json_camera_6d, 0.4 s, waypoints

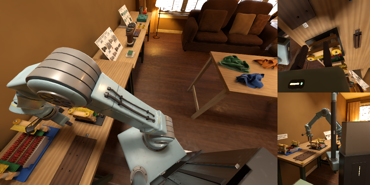R -416 153 511, 0 58 81, -91 -34 24, 44. Camera 1463, 0 -59 -81
{"arm": {"position": [-0.416, 0.153, 0.511], "rotation": [-0.411, 0.740, -0.532, -0.912, -0.335, 0.237], "gripper": 0.044}}

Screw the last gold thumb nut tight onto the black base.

{"arm": {"position": [-0.387, 0.248, 0.475], "rotation": [-0.410, 0.741, -0.532, -0.912, -0.334, 0.238], "gripper": 0.044}}
